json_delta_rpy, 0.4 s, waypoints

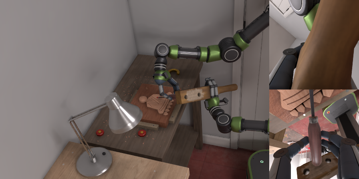R 655 -13 133, -41 38 -83, -67 -74 -1, 22, tips 0 -18 144, 12 21 146, -12 21 146. L 475 -59 186, 13 -70 70, 48 -57 -67, 0, tips 0 1 142, 12 -2 144, -12 -8 142. Base. Camera 517 1301 1275, 19 -76 -63, -98 -11 -16

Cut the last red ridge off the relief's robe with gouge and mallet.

{"right": {"position": {"x": 0.3, "y": -1.6, "z": 0.0}, "rotation": {"roll": 0.0, "pitch": -0.1, "yaw": 0.0}, "grip": 0.05, "thumb": {"thumb_x": 0.0, "thumb_y": 24.4, "thumb_z": -11.6}, "index": {"index_x": 0.0, "index_y": -20.7, "index_z": -7.9}, "middle": {"middle_x": 0.0, "middle_y": -19.8, "middle_z": -7.6}}, "left": {"position": {"x": 6.3, "y": -9.5, "z": -4.8}, "rotation": {"roll": -0.8, "pitch": 4.1, "yaw": -6.6}, "thumb": {"thumb_x": 0.0, "thumb_y": -18.0, "thumb_z": -12.1}, "index": {"index_x": 0.0, "index_y": 15.5, "index_z": -7.5}, "middle": {"middle_x": 0.0, "middle_y": 5.6, "middle_z": -2.3}}, "base": {"forward": 0.1, "left": -0.2, "turn_left": 0.0}}
